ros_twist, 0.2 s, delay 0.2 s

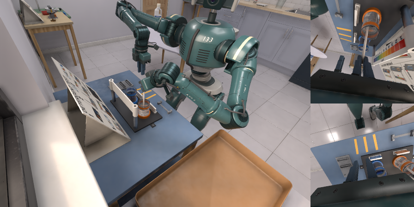R 336 -174 146, 0 0 -100, 9 100 0, 22. L 445 -15 178, -6 -71 -70, 100 -8 0, 7. Base. Camera 818 429 599, -53 -52 -67, -74 67 7

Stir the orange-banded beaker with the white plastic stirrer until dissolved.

right_twist: {linear: {x: 0.000, y: 0.000, z: 0.000}, angular: {x: 0.00, y: 0.00, z: 0.00}}
right_gripper: {position: 0.022}
left_twist: {linear: {x: 0.123, y: -0.016, z: 0.000}, angular: {x: 0.00, y: 0.00, z: 0.00}}
left_gripper: {position: 0.000}
cmd_vel: {linear: {x: 0.000, y: 0.000}, angular: {z: 0.00}}
